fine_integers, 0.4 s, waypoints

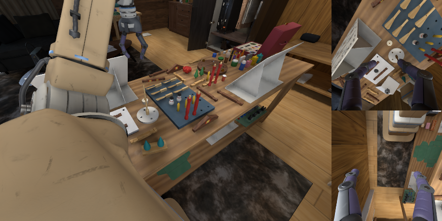R 367 -177 304, 0 0 -100, 0 100 0, 126, tips 0 -74 146, 0 74 147. L 299 641 290, -1 1 -100, 68 -74 -2, 49, tips 0 33 146, 0 -33 147. Base. Head 55 45. Camera 73 69 537, 40 58 -71, 82 -57 0
36729,-17721,30412,-12,-31396,13,12610,0,-7440,14612,0,7364,14674,29900,64073,29026,-29108,-11372,67,4943,0,3346,14584,0,-3258,14679,0,0,0,9610,7863

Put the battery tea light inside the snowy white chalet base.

36747,-17703,30395,-9,-31392,14,12610,0,-7436,14613,0,7361,14675,31240,63056,14209,-29534,-10659,-71,4958,0,3358,14624,0,-3279,14683,-1,0,-2,9602,7863
